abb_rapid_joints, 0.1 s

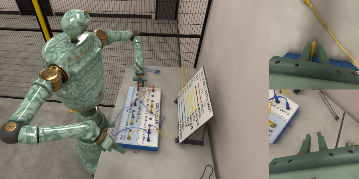R joints 81 83 -95 123 -144 45 -12, 479 -347 187, 68 18 -71, 66 -55 50, 22. L joints 69 64 -101 122 -150 93 -38, 323 319 31, -1 17 -99, 97 23 3, 24. Torso joints 407. Base. Camera 743 -767 1024, -30 68 -67, 92 38 -2
T_ROB_R: MoveAbsJ [81.0,83.1,-95.0,123.4,-144.2,44.8,-11.7], vmax, fine, tool0;
T_ROB_R: g_MoveTo 21.6;
T_ROB_L: MoveAbsJ [68.8,64.4,-100.7,122.2,-150.0,92.7,-38.4], vmax, fine, tool0;
T_ROB_L: g_MoveTo 23.6;
Set_torso [407.2];
Set_base [0.0,0.0,0.0];

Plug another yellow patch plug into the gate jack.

T_ROB_R: MoveAbsJ [81.0,83.1,-95.0,123.3,-144.1,44.7,-11.8], vmax, fine, tool0;
T_ROB_L: MoveAbsJ [68.1,64.0,-100.6,122.1,-150.3,91.7,-38.0], vmax, fine, tool0;
T_ROB_L: g_MoveTo 0.0;
Set_base [0.0,0.2,0.0];
